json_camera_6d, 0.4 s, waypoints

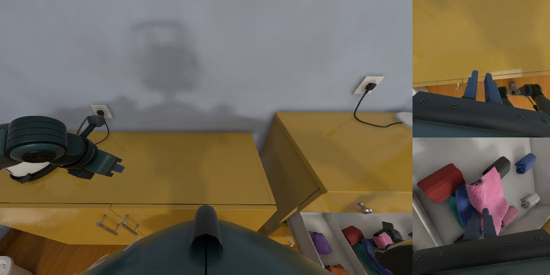R 702 455 530, 56 52 65, 83 -35 -43, 9. L -272 90 415, 0 42 91, 94 30 -14, 15. Base. Head 0 43. Camera 799, 0 -73 -68
{"right": {"position": [0.702, 0.455, 0.530], "rotation": [-0.002, -0.778, 0.628, 0.829, -0.353, -0.434], "gripper": 0.009}, "left": {"position": [-0.272, 0.090, 0.415], "rotation": [0.336, -0.856, 0.393, 0.942, 0.304, -0.145], "gripper": 0.015}, "base": [0.000, 0.000, 0.000], "head": [-0.001, 0.752]}

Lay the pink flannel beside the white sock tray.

{"right": {"position": [0.693, 0.459, 0.535], "rotation": [-0.008, -0.778, 0.629, 0.843, -0.343, -0.414], "gripper": 0.006}, "left": {"position": [-0.272, 0.090, 0.416], "rotation": [0.336, -0.856, 0.393, 0.942, 0.304, -0.145], "gripper": 0.015}, "base": [0.000, 0.000, 0.000], "head": [0.000, 0.752]}
